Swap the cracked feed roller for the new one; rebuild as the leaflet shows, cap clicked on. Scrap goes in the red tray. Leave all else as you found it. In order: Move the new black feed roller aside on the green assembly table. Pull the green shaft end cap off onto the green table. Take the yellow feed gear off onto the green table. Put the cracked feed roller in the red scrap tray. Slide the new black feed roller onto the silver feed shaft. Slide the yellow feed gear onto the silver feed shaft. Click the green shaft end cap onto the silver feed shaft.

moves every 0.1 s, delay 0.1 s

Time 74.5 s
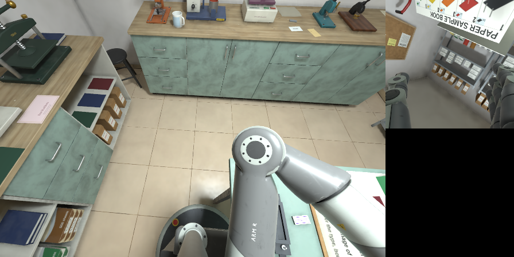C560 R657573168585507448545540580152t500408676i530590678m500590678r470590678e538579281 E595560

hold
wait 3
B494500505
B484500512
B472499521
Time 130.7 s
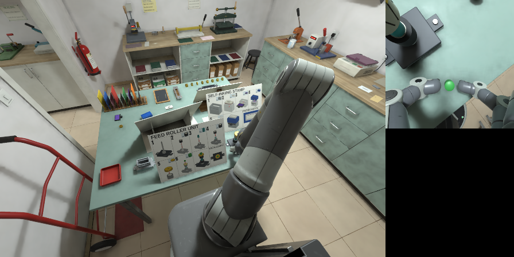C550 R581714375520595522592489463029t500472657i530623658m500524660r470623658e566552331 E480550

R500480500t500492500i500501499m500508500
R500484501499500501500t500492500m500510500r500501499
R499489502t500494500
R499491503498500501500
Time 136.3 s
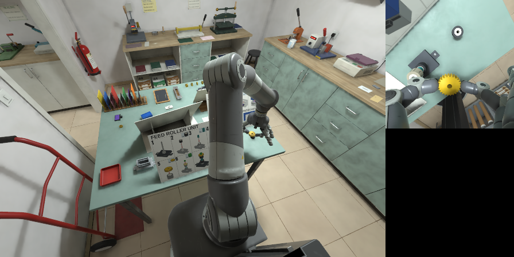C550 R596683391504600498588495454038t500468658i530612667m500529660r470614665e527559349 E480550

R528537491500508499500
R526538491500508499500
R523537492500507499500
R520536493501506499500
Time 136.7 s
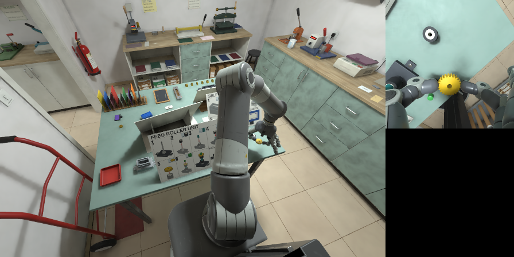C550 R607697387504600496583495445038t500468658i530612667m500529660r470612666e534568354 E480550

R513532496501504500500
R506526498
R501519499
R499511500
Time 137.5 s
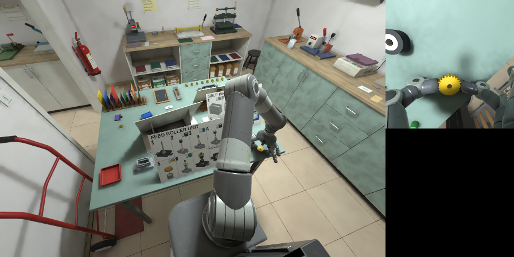C550 R613715386504600497580495440037t500469658i530612667m500529660r470612666e543579360 E480550

Rt500499500m500499500
Rt500498500m500502500
Rt500497500m500503500
Rt500496501m500504500
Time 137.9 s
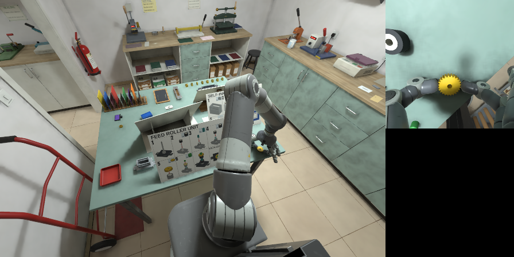C550 R613715385504600497580495440040t500468658i530612667m500531660r470612666e543579360 E480550

hold
Rt500496501
hold
Rt500496500
hold
R500494500
R500482500
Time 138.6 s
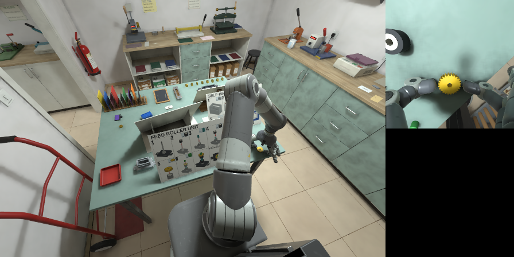C550 R613715385504600497580495440047t500463657i530612667m500534660r470612666e543579360 E480550

R497470501501500499500t500504501i500513490m500496500r500513490
R491463502502498498500t500505500
R485460505504495497500t500505500
R480459506506494496500r500504497
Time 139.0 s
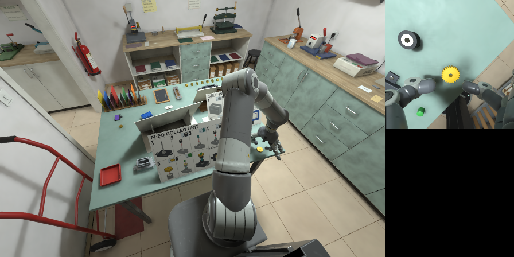C550 R611703386505600499580495441043t500465658i530621660m500531660r470621660e538570356 E480550

R478458506506494496500t500502500
R478458507506493496500
R476462508506493496500
R471467509506493497500
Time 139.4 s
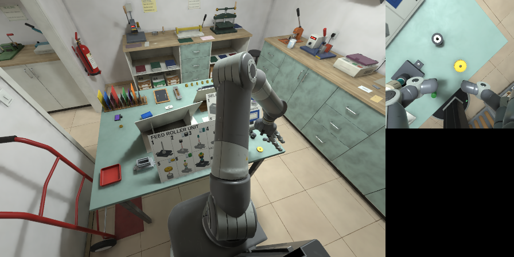C550 R602684389511599510586495448039t500467658i530625657m500530660r470625656e528554344 E480550

R466480511506494497500
R460497514506494496500
R459511515506493496500
R462516513506494496500
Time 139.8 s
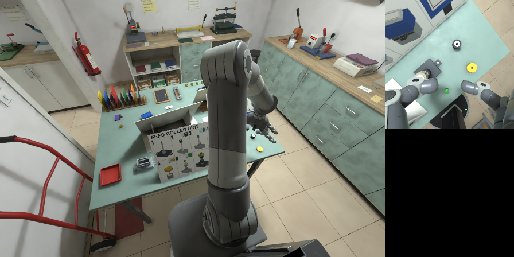C550 R585676395516596522591495458039t500468658i530625657m500530660r470625657e517543333 E480550

R470514510505495497500
R478509507504497498500
R487506504502498499500
R495503502501499500500
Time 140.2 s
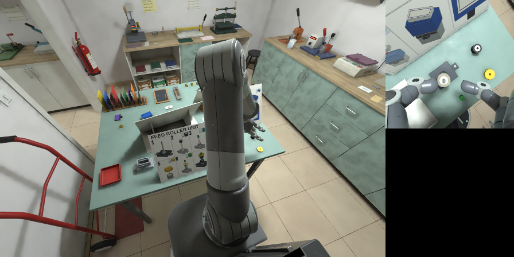C550 R574681399519594529593493463039t500468658i530625657m500530660r470625657e516543331 E480550

hold
hold
hold
R500507500t500501499i500499500m500498499r500499500
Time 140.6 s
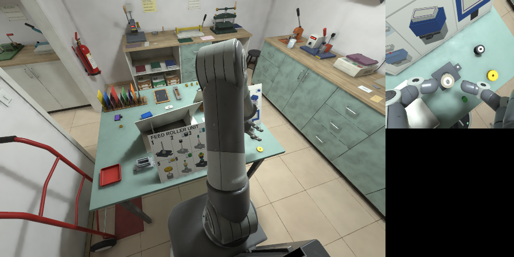C550 R572682400518594530593493464039t500468658i530625657m500530660r470625657e516542331 E480550

R500515500t500502499i500497503m500497499r500497503
R501521500t500501500i500500499m500498500r500500499
R500521500t500502500i500496503m500498500r500496503e513508511
R500517499t500501500i500500499m500499500r500500499e512507509
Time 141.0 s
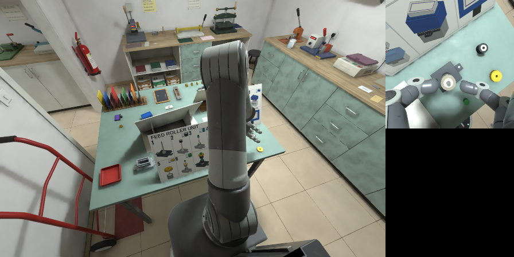C550 R573689400518594530593493464035t500469657i530623659m500528660r470623659e521546336 E480550

R500512500t500502500i500501499m500497499r500501499
R500506500t500501500i500509492m500501500r500509492
hold
Ri500505496r500505496
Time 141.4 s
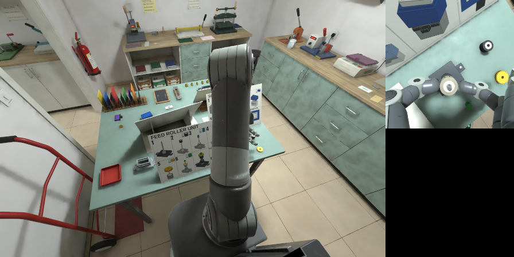C550 R573694400518594530593493464033t500470658i530619662m500526659r470619662e523547337 E480550

Rt500504500i500503497m500496501r500503497
Rt500505500
hold
Rt500499500m500499500
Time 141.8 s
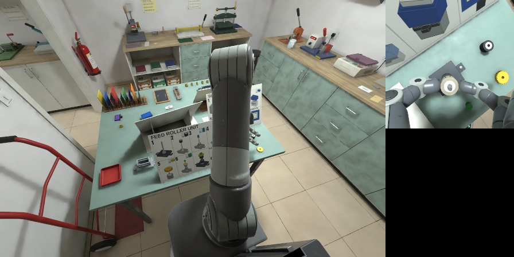C550 R572694400518594530593493464029t500473658i530624658m500525660r470624658e523547337 E480550

Rt500500499i500498502m500497498r500498502
Ri500493506r500493506
Rt500502499
Ri500493506r500493506
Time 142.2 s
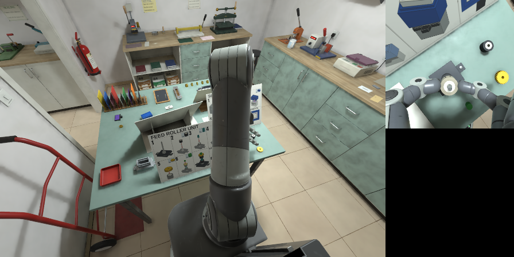C550 R572694400518594530593493464028t500472658i530621660m500524660r470621660e523547337 E480550

Ri500494505r500494505
hold
Ri500499501r500499501
R500499500
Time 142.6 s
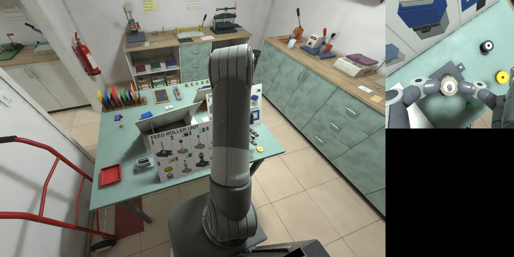C550 R573694400518594530593493464028t500472658i530615665m500524659r470615665e524547337 E480550

R500492500
R500485500i500501499r500501499
R499481500
R500480500
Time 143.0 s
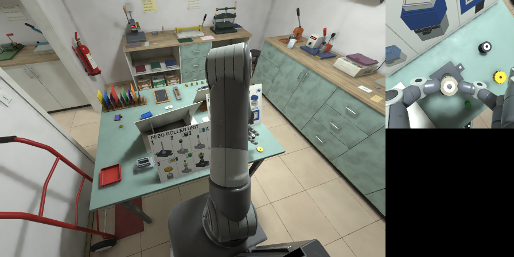C550 R573689400518594530593494464028t500472658i530615665m500524659r470615665e519545335 E480550

R500480500
R500479499
R500477495
R499474488
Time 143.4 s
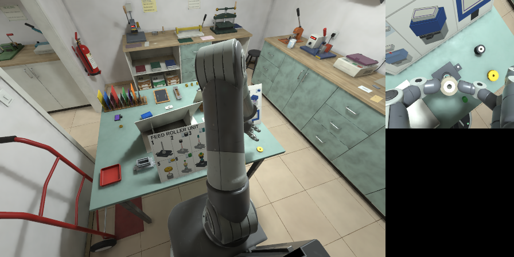C550 R572681399518594530593494464028t500472658i530613667m500524659r470613667e515542331 E480550

R499465478
R498458471
R496462472e497478453
R493469477e504481456
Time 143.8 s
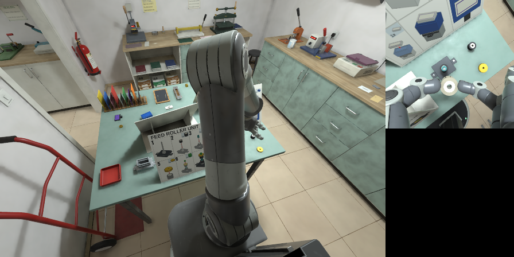C550 R572664389518593531593494464028t500472658i530613667m500524659r470613667e512531311 E480550

R493473481e509483458
R492477483e512486461
R491485488499499500500e510492472
R491492494e508495482
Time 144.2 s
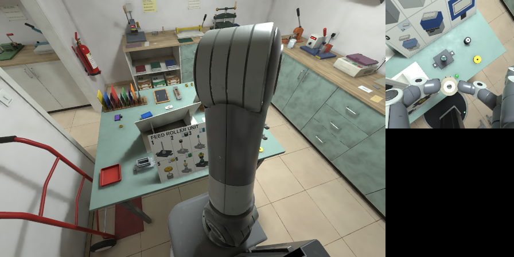C550 R569653382518593531593494464028t500472658i530613667m500524659r470613667e516525296 E480550

R491495497499499500500e509496484
R491494496500499500500e512496483
R491493494500499500500e518496480
R490495494499498500500e526496480
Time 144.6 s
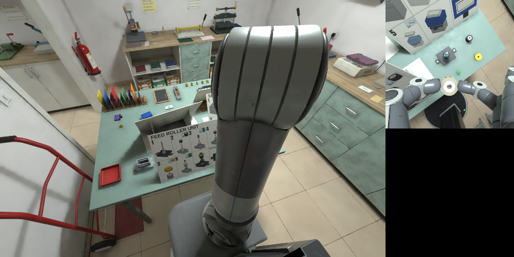C550 R565650379518593531594494466028t500472658i530613667m500524659r470613667e521523288 E480550

R489498493
R491495495500499500500
R492492495500499500500
R490492495500498500500
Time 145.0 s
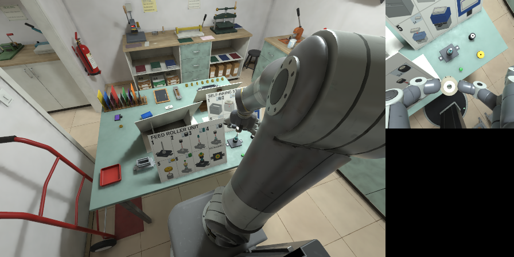C550 R560648376517594531595494468028t500473658i530613667m500524659r470613667e538523277 E480550

R474492493500496499500
R458491490500494499500e518503480
R447491488500493500500e516503483
R441491488500492500500e511503488
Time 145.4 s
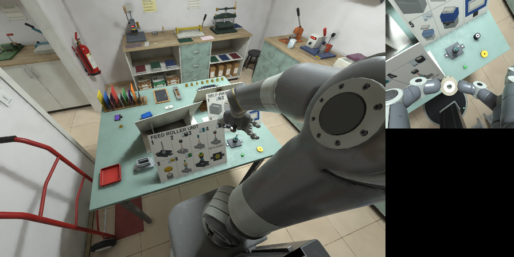C550 R550644373516593532596493473028t500473658i530613667m500524659r470613667e544524270 E480550

R439491488500491500500e506502494
R437491488500491500500e499500498
R437491487499491500500e491498501
R437492487499491500500
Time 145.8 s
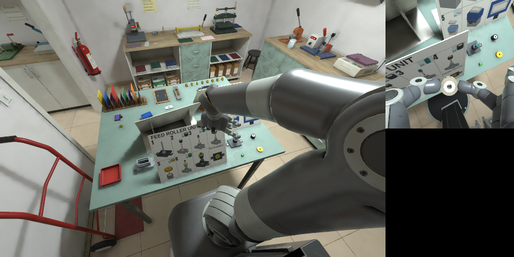C550 R520640367513593535599491487028t500473658i530613667m500524659r470613667e545524267 E480550

R437492487500491501500
R437491487499490501500
R437492487499490500500
R436494487499491500500
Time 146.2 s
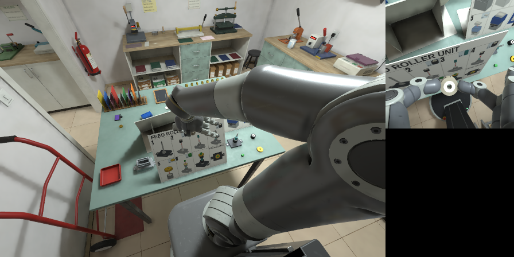C550 R496636362509593536600491498028t500473658i530613667m500524659r470613667e541523269 E480550

R437495487500488500500
R437496487500481500500
R437497486500475500500
R437498487500470499500
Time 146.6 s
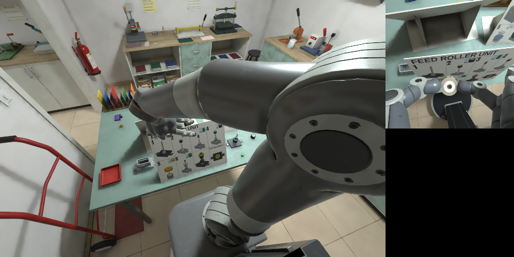C550 R468633356504592538598489518028t500473658i530613667m500524659r470613667e531522273 E480550

R438500487500468499500
R438502487500467499500
R438507487500467499500
R438513489500467499500
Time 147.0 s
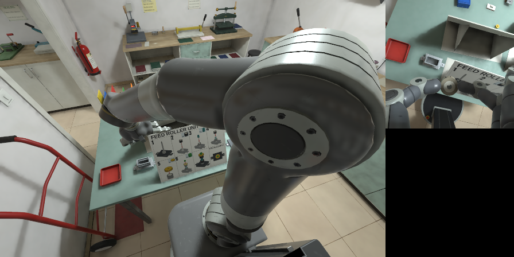C550 R441633350489592537579485559028t500473658i530613667m500524659r470613667e521522277 E480550

R441522491500472499500
R445531492500481500500e451511510
R451540495500489501500e447515507
R457547497
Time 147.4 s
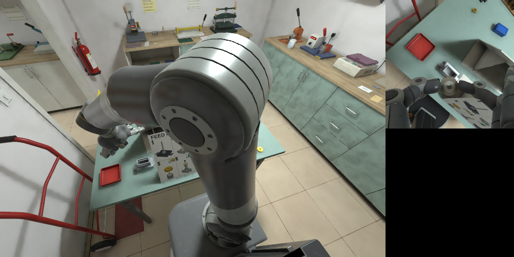C550 R412644345478593530548483586028t500473658i530613667m500524659r470613667e496527282 E480550

R463553499
R468556501
R471558502
R471558502
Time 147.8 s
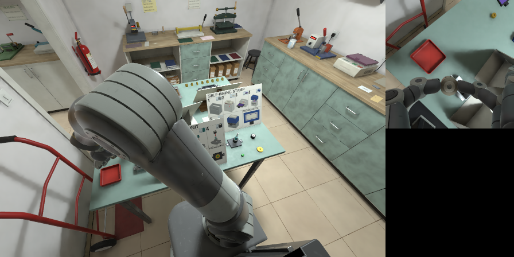C550 R397667344478593529546484587028t500473658i530613667m500524659r470613667e473539287 E480550

R472557501
R474555501
R478546502
R485533502
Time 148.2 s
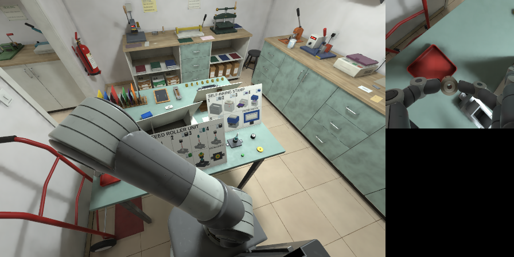C550 R386689344477593529546484587028t500473658i530613667m500524659r470613667e459552289 E480550

R492518502
R497507501
hold
hold
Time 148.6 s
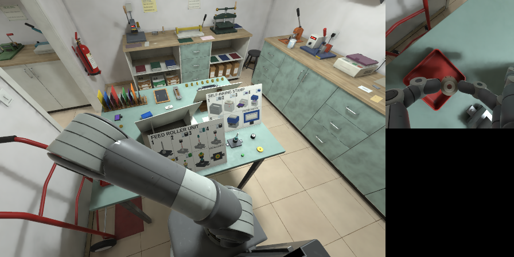C550 R381699344477593529546484587028t500473658i530613667m500524659r470613667e452560290 E480550

hold
R499508501
R498516501
R498521501
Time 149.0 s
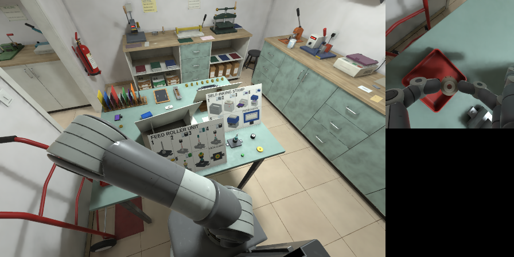C550 R381702345476593530546484587028t500473658i530613667m500524659r470613667e450562290 E480550

R500521500
R501516500
R500510500
R500505500
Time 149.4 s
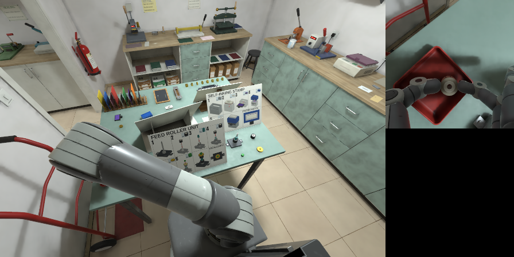C550 R381709345477593530546484587028t500473658i530613667m500524659r470613667e447567291 E480550

hold
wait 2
Ri500503498m500499500r500503498
Rt500501500i500501499r500501499
Rt500499500i500499500m500501500r500499500
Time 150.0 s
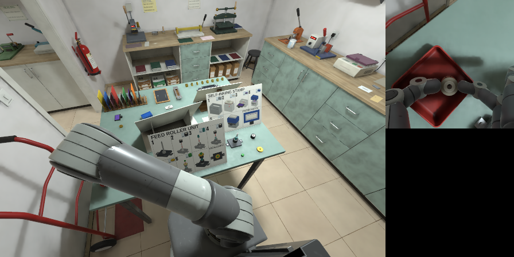C550 R381710345476593530546484587028t500473658i530614666m500524660r470614666e446567291 E480550

Rt500497500i500499501m500502500r500499501
Rt500496500i500498502m500504500r500498502
Rt500496500i500497502r500497502
Rt500498500i500504497m500503500r500504497
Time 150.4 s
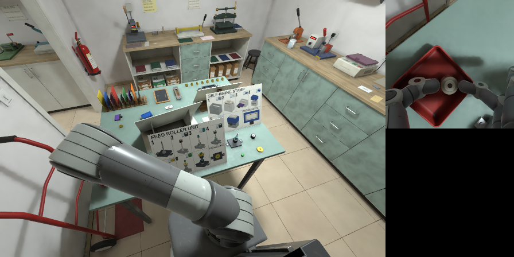C550 R380710345476593530546484587033t500470658i530613667m500527660r470613667e446567291 E480550

Ri500506495m500502500r500506495
Ri500508494r500508494
Ri500510491r500510491
Ri500510491r500510491
R500497500
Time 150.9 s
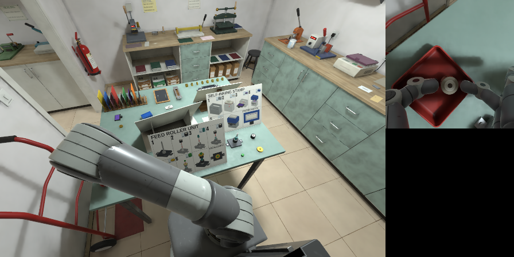C550 R380710345476593530546484587037t500468658i530615665m500529660r470615665e446567291 E480550

R502491499
R508478494i500507494r500507494
R516465487i500507494r500507494
R524453479
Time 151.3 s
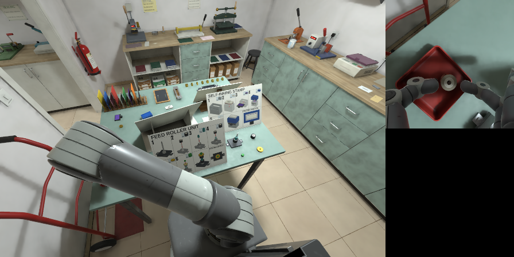C550 R383703343476592530546484587037t500468658i530619662m500529660r470619662e452559287 E480550

R531448474
R534447471i500503497r500503497e546454476
R535447472e551457477
R539447476e557461480
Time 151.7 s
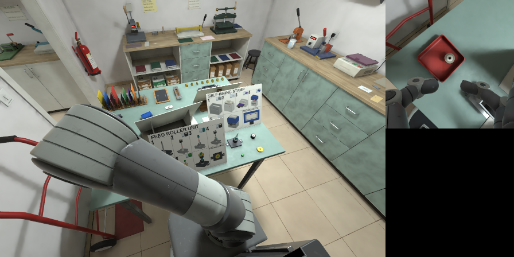C550 R394683333475592530546484587037t500468658i530623659m500529660r470623659e466544280 E480550

R542449479i500504496r500504497e562465485
R546454488500503499500e564471492
R549460496500506499500r500503497
R554465504499514499500r500501499
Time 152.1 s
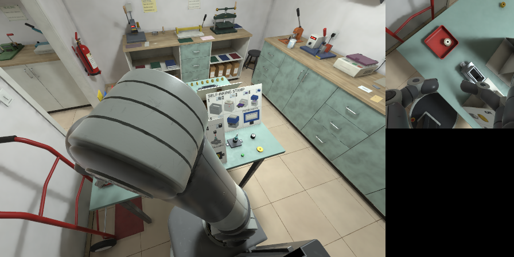C550 R412661325475592530547484587038t500468658i530622660m500529660r470624658e493528273 E480550

R558470512499522500500
R560477521500527500500
R560483529500528500500
R560487533499528500500
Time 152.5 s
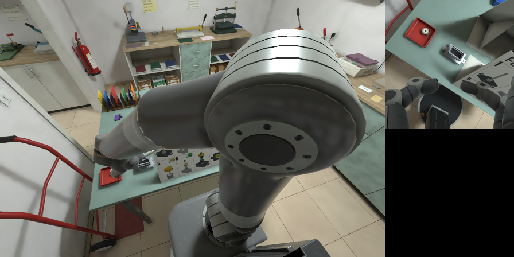C550 R440647331485592536574487566038t500468658i530622659m500529660r470625657e526522278 E480550

R561489534499528500500
R561490533500529500500
R562492532500529500500e529503500
R562494531500528500500e526503498
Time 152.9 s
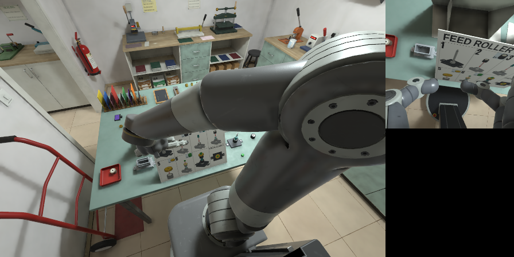C550 R467642345498593537595490530037t500468658i530622659m500529660r470625657e542523279 E480550

R563496529500528500500e519503494
R563498527501524500500e516503492
R561499524501518499500e512502488
R562501522500515499500e504500484
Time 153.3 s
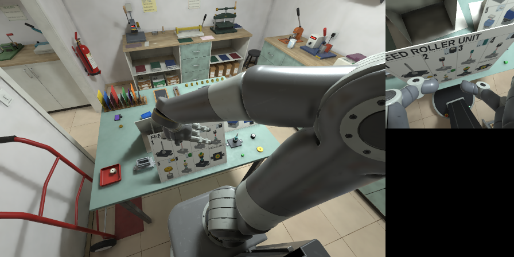C550 R491641356509593536600492497037t500468658i530622659m500529660r470625657e549525277 E480550

R563503522500513499500e500500484
R565505521501512499500e499500489
R566507519501511500500e499499494
R568509518500511500500e487496499
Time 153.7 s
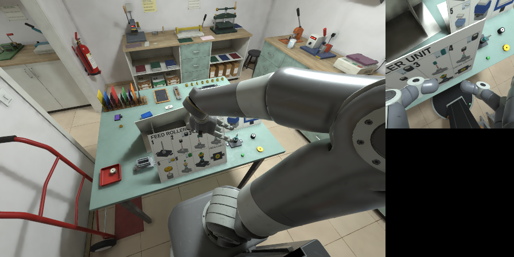C550 R522643366515593532597492476037t500468658i530622659m500529660r470625657e552525271 E480550

R568511518500512499500e468493506
R558512516501511499500e463494514
R541511512501508499500e469496518
R531509510500506499500
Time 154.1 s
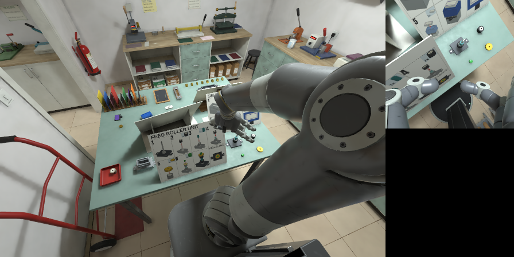C550 R548648373519594529592493461037t500468658i530622659m500529660r470625657e539523275 E480550

R528508510500505499500
R526508510501504499500
R526510511501505499500e458504533
R526512511500505500500e466507537
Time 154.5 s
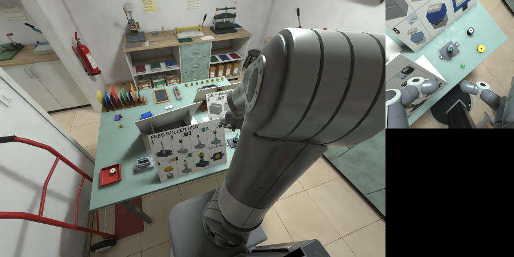C550 R560651377521594528589493455037t500468658i530622659m500529660r470625657e522523287 E480550

R527515512500505500500e475510539
R525514512500504500500e485511535
R525513511501503500500e492511534
R526517512501502500500e498513537
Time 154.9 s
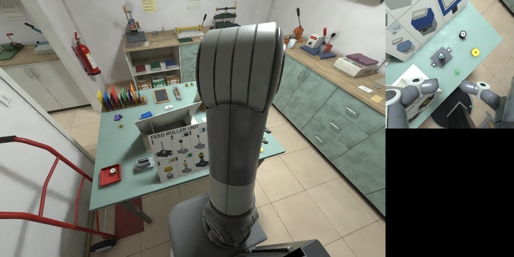C550 R569657381523594526586493450037t500468658i530622659m500529660r470625657e515527300 E480550

R528522516e504516541
R530525518e508519542
R533531520e512525547
R536538525e516533553
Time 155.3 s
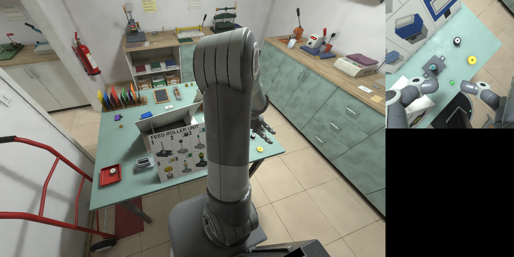C550 R582666388523594525585493448037t500468658i530622659m500529660r470625657e515534318 E480550

R536545530
R534550532
R531550531
R527547530
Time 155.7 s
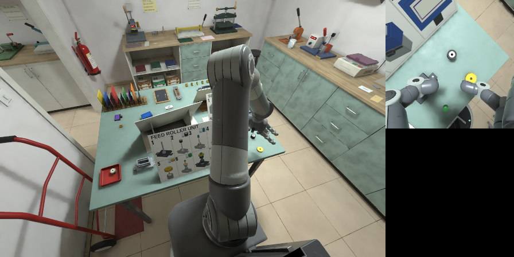C550 R599689402523594525585493448037t500468658i530622659m500529660r470625657e529556346 E480550

R521538525
R514526518
R507513510
R502503504
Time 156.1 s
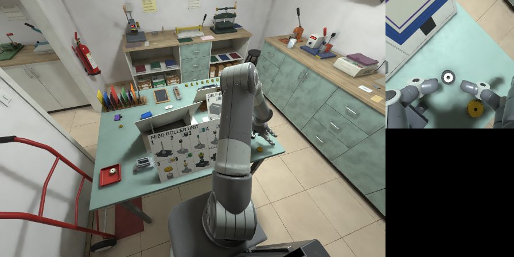C550 R608704411523594525585493448037t500468658i530622659m500529660r470625657e537568354 E480550

hold
R499499501
Rt500501500i500503497m500499500
R500503500t500502499i500502498m500498499r500499501
